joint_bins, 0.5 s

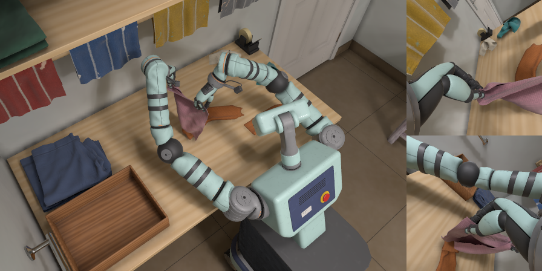R joints 137 24 -43 68 133 -110 36, 505 139 1059, 3 -1 -100, 14 99 0, 0, tips 12 31 106, 18 39 105, 3 43 107. L joints 125 51 -32 56 131 -128 31, 676 169 1062, 1 -2 -100, -62 79 -2, 0, tips 13 -30 105, 18 -40 105, 3 -37 105. Torso joints 42. Base. Camera -122 626 2052, 44 -34 -83, -60 -80 2

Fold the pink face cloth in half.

114 127 129 135 121 133 126 0 128 128 128 128 128 128 128 128 128 111 125 137 135 119 131 126 0 128 128 128 128 128 128 128 128 128 137 128 128 128
